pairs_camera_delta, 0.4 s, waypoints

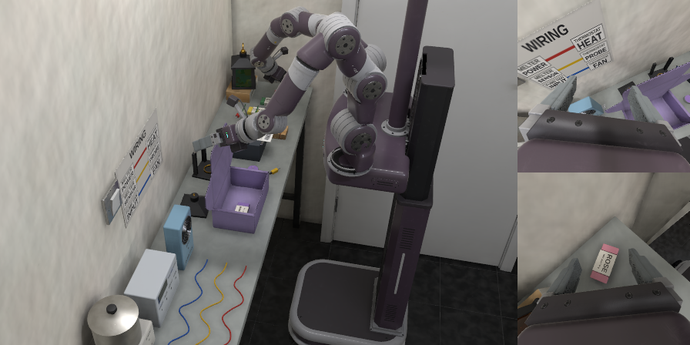R 107 -374 2507, 48 31 82, 68 45 -57, 87. L -137 -81 1709, -77 23 60, 58 -15 80, 94. Base. Camera 1382, 0 -77 -64

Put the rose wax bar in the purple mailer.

R: position x=+6 y=+28 z=+36 rotation rx=+0.0 ry=-0.4 rz=-0.2 | L: position x=+0 y=+0 z=+0 | base forward=+0 left=+0 turn_left=+0.0
